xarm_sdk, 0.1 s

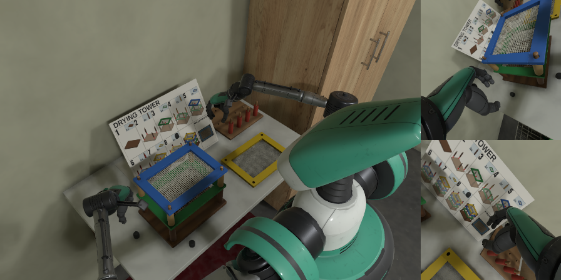R 614 -250 186, -1 1 -100, 97 26 -1, 35, tips 15 22 125, 24 72 126, 6 72 126, -10 40 66, -21 39 60. L 491 279 205, 0 0 -100, -69 72 0, 46, tips 15 -16 124, 24 -77 125, 6 -77 125, -10 -40 65, -21 -39 59. Base. Camera -112 528 1139, 49 -50 -71, -70 -71 2
right.set_servo_cartesian([614.3, -249.7, 186.3, -179.6, -0.6, 104.9])
right.set_gripper_position(312)
right.move_thumb(15.3, 21.9, 124.8)
right.move_index(23.5, 71.9, 125.8)
right.move_middle(6.5, 72.2, 125.6)
right.move_ring(-9.6, 40.4, 66.4)
right.move_little(-21.5, 39.1, 59.7)
left.set_servo_cartesian([490.8, 279.3, 205.2, 180.0, 0.4, -136.3])
left.set_gripper_position(408)
left.move_thumb(15.2, -16.2, 124.2)
left.move_index(23.5, -77.2, 125.2)
left.move_middle(5.9, -77.4, 125.2)
left.move_ring(-9.5, -40.0, 65.5)
left.move_little(-21.5, -38.9, 59.0)
base.move(0.0, 0.0, 0.0)

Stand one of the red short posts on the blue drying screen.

right.set_servo_cartesian([624.6, -299.6, 171.2, -180.1, -0.5, 107.9])
right.move_thumb(15.4, 21.5, 124.8)
right.move_index(22.8, 72.5, 125.0)
right.move_middle(6.5, 72.6, 125.8)
right.move_ring(-9.6, 40.4, 66.5)
right.move_little(-20.4, 38.7, 59.7)
left.set_servo_cartesian([503.0, 301.5, 195.2, 179.6, 0.7, -142.8])
left.set_gripper_position(411)
left.move_thumb(15.3, -16.0, 124.2)
left.move_ring(-9.6, -40.4, 65.0)
left.move_little(-21.3, -39.0, 58.4)
base.move(-0.2, 0.1, 0.0)
